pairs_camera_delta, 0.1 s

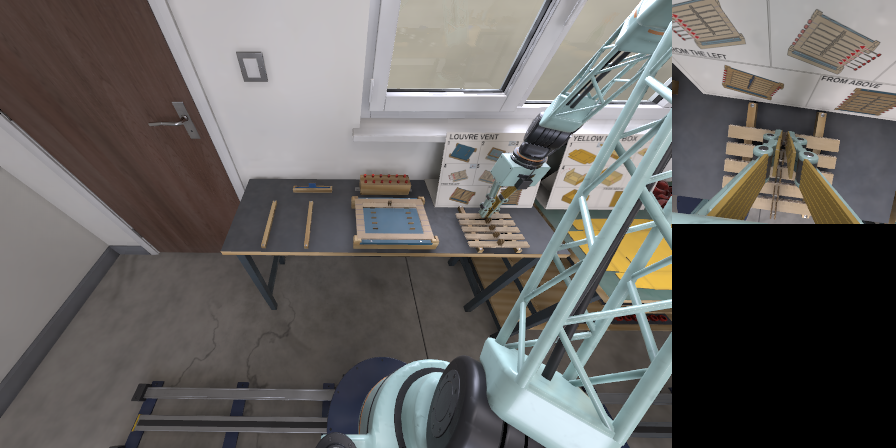R 606 -51 901, 0 64 77, 100 1 0, 10. Base. Head 0 50. Camera 707, 0 -64 -77

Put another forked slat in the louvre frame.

position x=+0 y=-4 z=-5 rotation rx=+0.0 ry=+0.0 rz=+0.0 grip=-10 | base forward=+0 left=+0 turn_left=+0.0
